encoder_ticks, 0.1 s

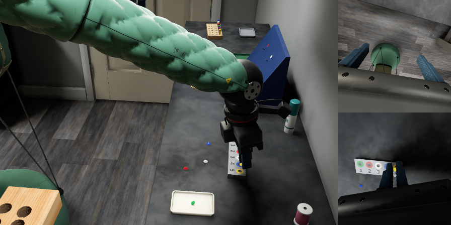R joints -61 146 35 84 118 -49 17, 930 -330 45, 17 4 -99, 26 -97 0, 9. L joints 81 24 -62 113 91 -115 88, 641 -22 246, 0 0 -100, 0 -100 0, 110. Torso joints 557. Camera 829 -963 590, -9 83 -56, 99 11 0
1354,3712,2446,3009,3396,1495,2240,9,2972,2316,1340,3336,3088,735,3047,110,557

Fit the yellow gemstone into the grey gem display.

1344,3711,2455,3002,3397,1481,2235,7,2972,2316,1340,3335,3088,735,3047,110,557
